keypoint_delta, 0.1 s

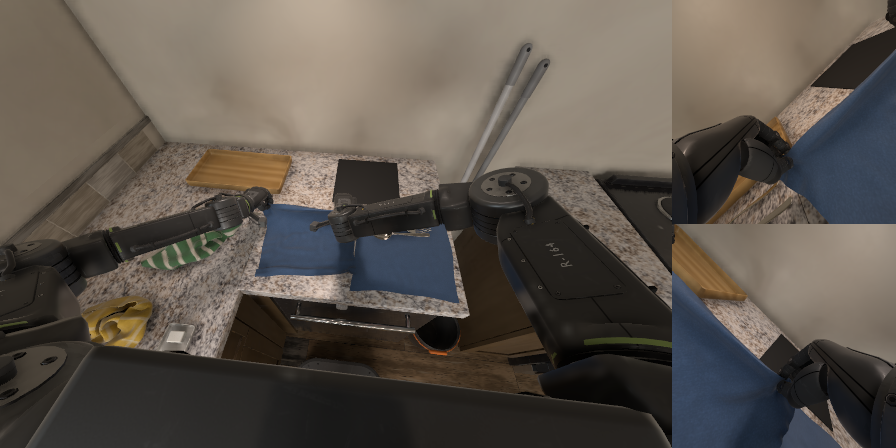R 13 555 441, 1 96 29, 2 -29 96, 0, tips 12 42 101, 18 46 105, 4 47 105, -10 40 102, -23 42 92. L -218 555 465, 7 96 29, -21 30 -93, 0, tips 13 -40 102, 19 -49 106, 4 -45 104, -11 -40 102, -23 -42 92. Base. Head 6 54. Camera 1541, 0 81 58, 100 0 0

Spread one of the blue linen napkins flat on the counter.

R500500501500501499500501499t505522485i498481490m500489495r500500500l500500500 L500500501500501499500501499t504475484i498521490m500508496r500500500l500500500 B500500500
